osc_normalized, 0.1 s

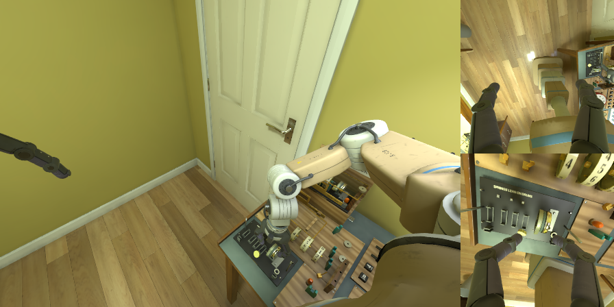R 261 -302 86, -2 -1 -100, -92 -39 3, 51, tips 0 -34 146, 0 34 147. L 400 160 530, 0 0 -100, 0 -100 0, 126, tips 0 75 146, 0 -74 147. Base. Head -30 40. Camera 89 -44 741, 66 -38 -65, -50 -87 0

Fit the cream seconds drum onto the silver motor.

[0.001, -0.003, -0.041, 0.004, -0.012, -0.026, 0.20, 0.000, 0.000, 0.000, 0.000, 0.000, 0.000, 0.000, 0.000, 0.000, 0.000, 0.000, 0.000, -1.00, 0.000, 0.000, 0.000, 0.000, 0.000, 0.000, 0.000, 0.000, 0.000, 0.000, 0.000]
